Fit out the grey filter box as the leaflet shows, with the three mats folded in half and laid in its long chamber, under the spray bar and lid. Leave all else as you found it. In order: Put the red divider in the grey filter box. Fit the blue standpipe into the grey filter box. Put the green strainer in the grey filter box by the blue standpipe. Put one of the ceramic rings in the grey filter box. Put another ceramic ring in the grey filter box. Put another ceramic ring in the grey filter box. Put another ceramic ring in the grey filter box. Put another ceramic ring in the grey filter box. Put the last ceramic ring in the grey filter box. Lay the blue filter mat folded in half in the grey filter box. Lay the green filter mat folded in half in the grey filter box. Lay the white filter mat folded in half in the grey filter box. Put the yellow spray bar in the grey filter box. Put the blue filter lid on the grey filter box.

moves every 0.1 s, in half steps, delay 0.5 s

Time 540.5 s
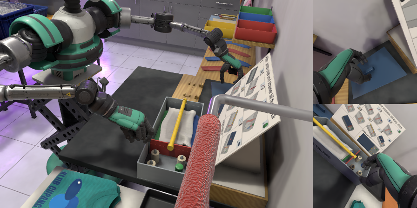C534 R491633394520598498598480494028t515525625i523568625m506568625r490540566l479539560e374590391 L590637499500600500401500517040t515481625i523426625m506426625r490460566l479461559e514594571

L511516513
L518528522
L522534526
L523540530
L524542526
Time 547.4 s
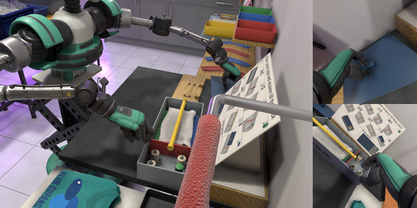C534 R491633394520598498598480494028t515525625i523568625m506568625r490540566l479539560e374590391 L595651510500600500402500517010t516466624i524440625m507440625r490457556l478458551e512599577

L442476520500504502500e479484548
L440478520
L438478520500504502500
L440480518500504502500
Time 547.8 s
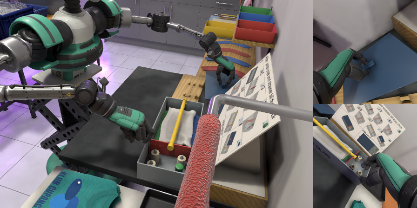C534 R491633394520598498598480494028t515525625i523568625m506568625r490540566l479539560e374590391 L587645514501600500402501519010t516466624i524440625m507440625r490457556l478458551e509597586

L443480510
L445484503500504500500
L447486491
L450488479
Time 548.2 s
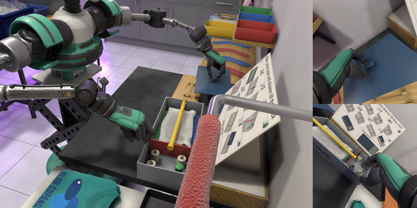C534 R491633394520598498598480494028t515525625i523568625m506568625r490540566l479539560e374589391 L575640518500600500402500521010t516466624i524440625m507440625r490457556l478458551e505595596

L453490467502502502500
L456492457
L459494450
L459494448500502500500e521498468
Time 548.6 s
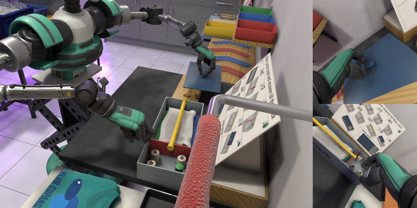C534 R491633394520598498598480494028t515525625i523568625m506568625r490540566l479539560e374590391 L563637521500600500403500524010t516466624i524440625m507440625r490457556l478458551e501593603

L463496446
L467496445
L470496441
L474496441
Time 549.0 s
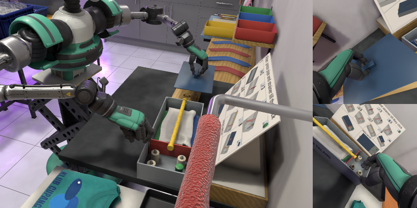C534 R491633394520598498598480494028t515525625i523568625m506568625r490540566l479539560e374590391 L554635515500600500403500525010t516466624i524440625m507440625r490457556l478458551e502594602

L478498440
L480498438t502478492
L482498436e518498441
L482498436
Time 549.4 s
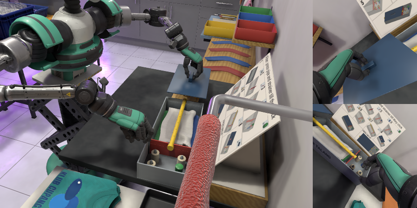C534 R491633394520598498598480494028t515525625i523568625m506568625r490540566l479539560e374590391 L546635504500600500403500526010t516466624i524440625m507440625r490457556l478458551e507594594

L482498436
L480500438t502479492i498510497
L482498438t502480492m499510495
L482498436
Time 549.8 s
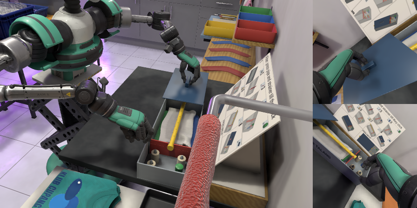C534 R491633394520598498598480494028t515525625i523568625m506568625r490540566l479539560e374590391 L541634491500600500403500526010t516466624i524440625m507440625r490457556l478458551e511596583

L482498436t501481493e502496438
L482498438t501482493i499510496m499509496e498494440
L482500438e496496439
L482502438e492498439
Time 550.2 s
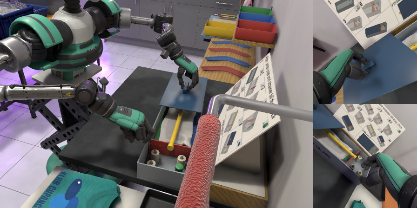C534 R491633394520598498598480494028t515525625i523568625m506568625r490540566l479539560e374590391 L538635478500600501403500526010t516466624i523440625m507440625r490457556l478458551e514596570

L482506438t502479492m500510495e490502439
L484504438t502476491i498511496m500512495e488500442
L485510444t502475490i498512496e487502446
L489510451
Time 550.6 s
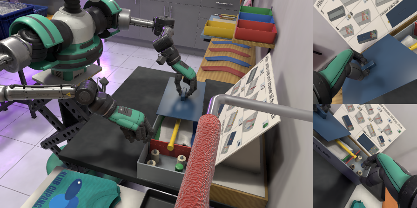C534 R491633394520598498598480494028t515525625i523568625m506568625r490540566l479539560e374590391 L534635465500600501403500526010t516466624i523440625m506440625r490457556l478458551e514595557

L492510461t502477490m500512494
L493508469t502478492i498511496m500511495
L494508477t501480492
L496504483t501480493i499510496m499510495
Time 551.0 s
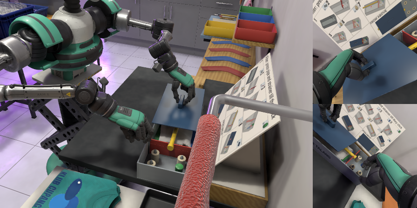C534 R491633394520598498598480494028t515525625i523568625m506568625r490540566l479539560e374590391 L530636451500600501403499526010t516466624i523440625m506440625r490457556l478458551e511595541

L497502492t501482493
Lt501482494i499509497m500509496
hold
Lt501481493
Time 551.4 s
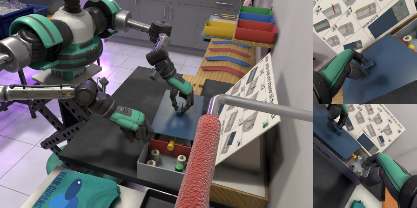C534 R491633394520598498598480494028t515525625i523568625m506568625r490540566l479539560e374590391 L529639443500600501403500526010t516466624i523440625m506440625r490457556l478458551e509596534

hold
hold
L502500500t501483494i498508497
L502502500
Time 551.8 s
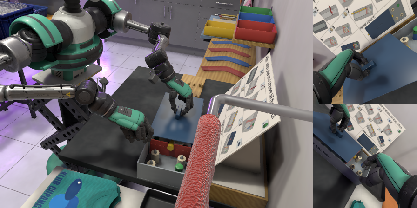C534 R491633394520598498598480494028t515525625i523568625m506568625r490540566l479539560e374590391 L528639441500600500403500526011t516466624i524440625m506440625r490457556l478458551e508596533

L502506500500502500500
L502508500
L502508500t501481493i499509497
L502506500
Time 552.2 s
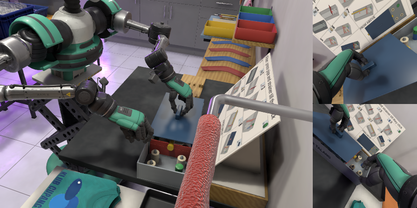C534 R491633394520598498598480494028t515525625i523568625m506568625r490540566l479539560e374590391 L528639441500600500403500526011t516466624i524440625m507440625r490457556l478458551e508596533

hold
hold
hold
hold
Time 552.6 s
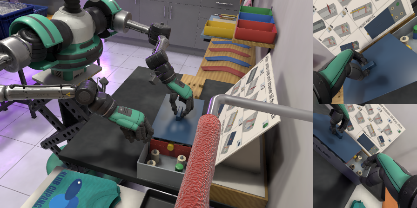C534 R491633394520598498598480494028t515525625i523568625m506568625r490540566l479539560e374590391 L529641441500600500404500527011t516466624i523440625m507440625r490457556l478458551e508597533

L498500502
Lt502482493
L500504500500502500500
L500504500
L500506502t501481493m499510495
L498504502t501479492i498510497
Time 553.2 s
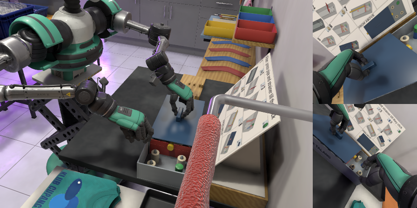C534 R491633394520598498598480494028t515525625i523568625m506568625r490540566l479539560e374590391 L529642441500600500404500527011t516466624i524440625m507440625r490457556l478458551e508598533

L498506500t502478491m499510495
L498508500t502477491i498510496
L500498500
hold
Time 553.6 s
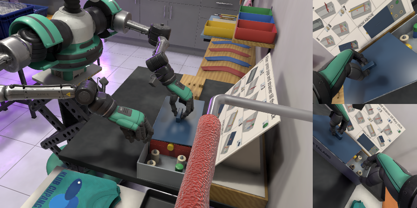C534 R490633394520598498598480494028t515525625i523568625m506568625r490540566l479539560e374590391 L529643441500600500404500528011t516466624i524440625m506441625r490457556l478458551e508598534

hold
hold
hold
hold
Lt502475490i498512496m499512495
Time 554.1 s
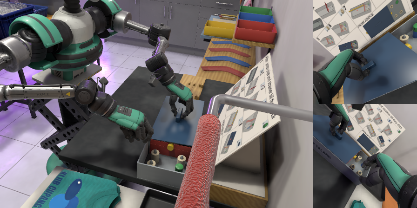C534 R490633394520598498598480494028t515525625i523568625m506568625r490540566l479539560e374590391 L529643441500600500404500528010t516466624i523440625m506441624r490457556l478458551e508598534

Lt502474490
L498498502t502474489
L496498502t502475490
Lt502477491i499511496m500511495
Lt502478491i499510496m500510495
Lt502479492
Lt502480493i499509497m500509496
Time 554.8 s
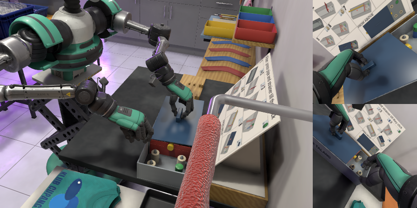C534 R490633394520598498598480494028t515525625i523568625m506568625r490540566l479539560e374590391 L529643441500600500404500528010t515466624i523440625m505441625r490457556l478458551e508598534

hold
hold
Lt501481493
L498500500
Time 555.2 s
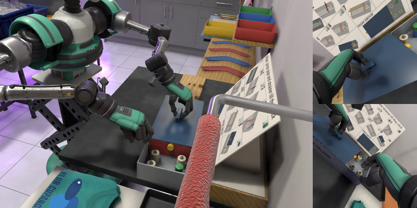C534 R491633394520598498598480494028t515525625i523568625m506568625r490540566l479539560e374590391 L529643441500600500404500528010t515466624i524440625m505441625r490457556l478458551e508598534

L498502502t501483494i498508497m500508496
L500504502
Lt501482494m500509496
L500502500t501480493i499510497
Lt501479492i499510496m500510495
hold
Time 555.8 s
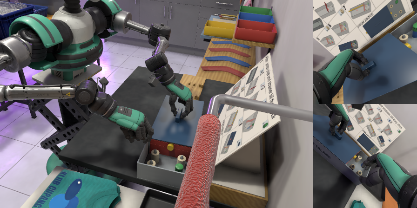C534 R491633394520598498598480494028t515525625i523568625m506568625r490540566l479539560e374590391 L529643441500600500404500528011t516466624i524440625m505440625r490457556l478458551e508598534

Lt501480492
hold
L498500500t502478491i498511496m499511495
Lt502477491
Lt502475490i498512496m500512494
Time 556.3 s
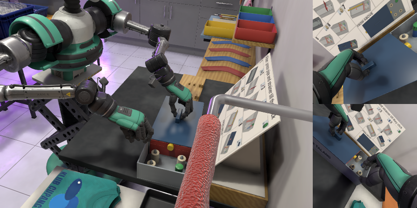C534 R491633394520598498598480494028t515525625i523568625m506568625r490540566l479539560e374590391 L529644441500600500404500528010t516466624i524440625m506440625r490457556l478458551e508599534

L500502502
L500504500
L500506500t502476490
Lt502477491
hold
Lt501478492i497511496m498511495
L500506502
Lt501479492i498511496m499510495
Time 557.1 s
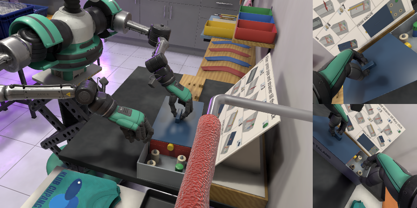C534 R490633394520598498598480494028t515525625i523568625m506568625r490540566l479539560e374590391 L529644441500600500404500528010t516466624i524440625m507440625r490457556l478458551e508599534

L500508502t502478491
Lt502477491m500511495
Lt502476491i498512496m500512495
Lt502475490i498513495
L500498500500500500500
Lm499513494
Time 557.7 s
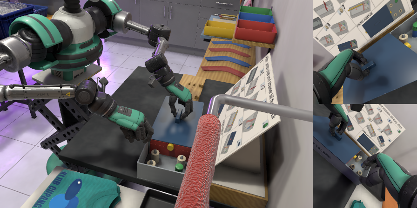C534 R490633394520598498598480494028t515525625i523568625m506568625r490540566l479539560e374590391 L529644441500600500404500528010t515465624i524440625m506440624r490457556l478458551e508599534

hold
L500500500
hold
L500498500
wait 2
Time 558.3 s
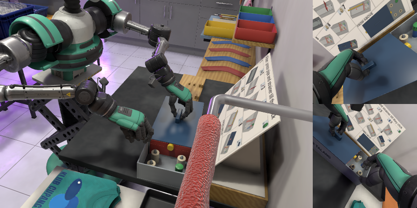C534 R491633394520598498598480494028t515525625i523568625m506568625r490540566l479539560e374590391 L529644441500600500404500528010t516465624i524440625m507440625r490457556l478458551e508599534

hold
Lt502481493i498510497m499510496
Lt500493498i499503499m500503499
Lt500501500i500499500m500499500
Lt500501500i500499500
Lt500502500i500498500m500498500
Lt500502500i500498500m500498500
Lt500506500i500495500m500495500r500501501l500501501
Lt500511500i500489500m500490500r500501502l500500503
Lt499513500i500487500m500487500r500502506l500501504
Li500491500r500501504l501502506
Ll501502504
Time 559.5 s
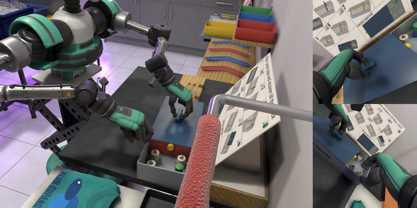C534 R490633394520598498598480494028t515525625i523568625m506568625r490540566l479539560e374590391 L529644441500600500404500528016t516468624i524438625m507438625r490457556l478458551e508599534

Lr500502503l500500502
Lm499500500r500502503l500500502
Lr500501503
hold
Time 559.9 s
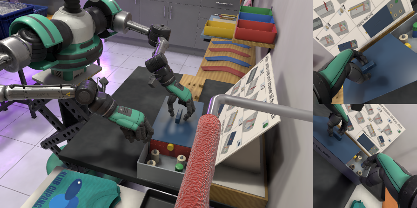C534 R490633394520598498598480494028t515525625i523568625m506568625r490540566l479539560e374590391 L529644441500600500404500528042t515481624i524424625m507425625r490459561l478459556e508599534

Lr500499501l501501501
Lr500499501
hold
hold
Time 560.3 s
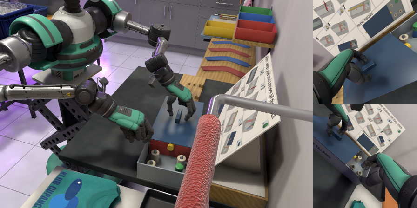C534 R490633394520598498598480494028t515525625i523568625m506568625r490540566l479539560e374590391 L529644441500600500404500528045t515483624i524423625m506423625r490461565l478460559e508599534

R498496500t500495500i500505500m500505500 L498494502t500505500i499494500m500494500
R498492500t500489500i500511500m500511500 L498486502t500507500i499492500m500492500
R498486500t500485500i500515500m500515500 L500470504
R496482502 L501458508
R494480501 L500446520500502498500
R492478501 L499444532498502496500
R490476501500500498500 L501448548499502494500
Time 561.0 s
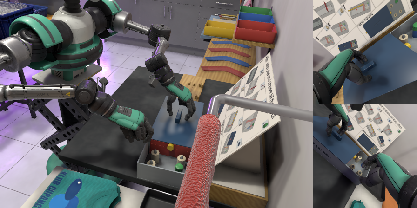C534 R490633394520598498598480494034t515523625i523571626m506571625r490540566l479539560e374590391 L528643441500600500404500528051t515486624i524420625m506420625r491460566l479461560e508599534

R490476503 L502454559499502494500e518482558
R488476503 L501460568499502492500e517482568
R486478501 L501462572497504492500
R484478500500500498500 L501466574497504492500
